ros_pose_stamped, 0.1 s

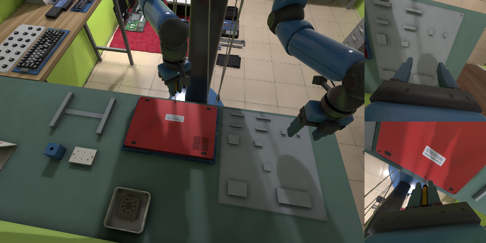R 346 -73 101, 0 0 -100, 66 -75 0, 18. L 472 337 136, 0 1 -100, 0 100 1, 63. Base. Camera 789 14 633, -51 -7 -86, -16 99 2
right_pose: {position: {x: 0.3456, y: -0.0728, z: 0.1012}, orientation: {x: -0.936, y: -0.353, z: 0.001, w: 0.000}}
right_gripper: {position: 0.0176}
left_pose: {position: {x: 0.4724, y: 0.3366, z: 0.1362}, orientation: {x: 0.001, y: 1.000, z: 0.003, w: 0.002}}
left_gripper: {position: 0.0629}
base: {forward: 0.0000, left: 0.0000, turn_left: 0.000}

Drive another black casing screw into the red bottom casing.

right_pose: {position: {x: 0.3457, y: -0.0728, z: 0.1034}, orientation: {x: -0.933, y: -0.359, z: 0.001, w: 0.001}}
right_gripper: {position: 0.0005}
left_pose: {position: {x: 0.4730, y: 0.3366, z: 0.1358}, orientation: {x: 0.001, y: 1.000, z: 0.003, w: 0.002}}
base: {forward: 0.0001, left: 0.0000, turn_left: 0.000}
